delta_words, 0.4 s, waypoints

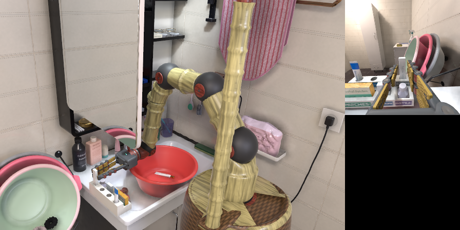R -267 786 1111, -70 10 -71, -71 0 70, 29. Camera 971, 3 40 92, 100 -6 0

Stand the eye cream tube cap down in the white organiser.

R right 81 up 18 away 77 tipaway 4 cw 3 tipright 20
